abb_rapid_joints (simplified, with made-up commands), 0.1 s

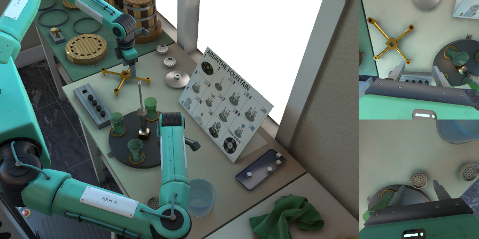R joints 81 46 -90 112 -98 86 -68, 532 -197 67, 0 0 -100, -72 -69 0, 74. L joints 118 44 -120 110 105 -74 59, 545 218 171, 0 0 -100, 0 -100 0, 74. Torso joints 587. Base. Camera 197 -875 1174, 31 57 -76, 89 -46 1
T_ROB_R: MoveAbsJ [81.4,46.3,-90.1,111.8,-98.0,86.2,-68.3], v10, fine, tool0;
T_ROB_R: g_MoveTo 73.8;
T_ROB_L: MoveAbsJ [117.8,43.9,-120.4,110.5,105.2,-73.9,59.0], v10, fine, tool0;
T_ROB_L: g_MoveTo 74.1;
Set_torso [587.0];
Set_base [0.0,0.0,0.0];

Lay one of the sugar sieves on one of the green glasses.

T_ROB_R: MoveAbsJ [81.3,45.9,-92.2,111.1,-98.9,84.2,-68.2], v100, fine, tool0;
T_ROB_R: g_MoveTo 79.8;
T_ROB_L: MoveAbsJ [117.9,43.9,-120.3,110.4,105.3,-74.0,59.0], v10, fine, tool0;
